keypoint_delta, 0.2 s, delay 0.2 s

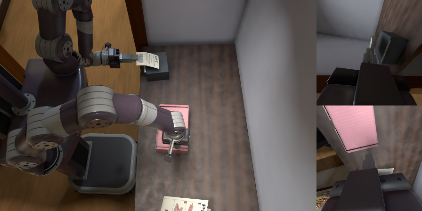R 15 973 289, 6 100 -1, 99 -6 -10, 0. L -165 979 707, 99 12 5, -12 99 -2, 0. Base. Camera 1119, -6 90 43, 100 6 0

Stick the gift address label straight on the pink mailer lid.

R503501500500499500500499500 L595490468498500465497509464 B500500500
